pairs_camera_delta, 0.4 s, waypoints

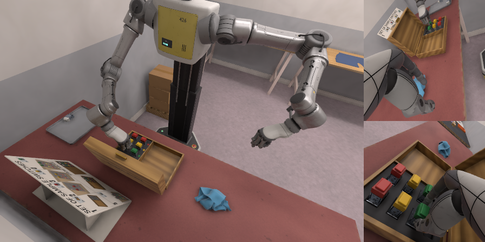R -317 140 915, -9 69 71, 90 36 -25, 14, tips 15 29 134, 16 72 136, 7 47 79, -11 44 70. L 359 110 762, -10 69 71, 99 -1 15, 21, tips 14 -25 134, 17 -76 136, 7 -47 80, -11 -44 71. Base. Camera 847, 10 -69 -71

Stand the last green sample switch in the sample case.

R: position x=+0 y=+0 z=+1 grip=+2 thumb thumb_x=+0 thumb_y=-1 thumb_z=+0 index index_x=+0 index_y=+1 index_z=+0 middle middle_x=+0 middle_y=+0 middle_z=+1 ring ring_x=+0 ring_y=+0 ring_z=+1 | L: position x=+0 y=+0 z=+0 thumb thumb_x=+0 thumb_y=+0 thumb_z=+0 index index_x=+0 index_y=+0 index_z=+0 middle middle_x=+0 middle_y=+0 middle_z=+0 ring ring_x=+0 ring_y=+0 ring_z=+0 | base forward=+0 left=+0 turn_left=+0.0
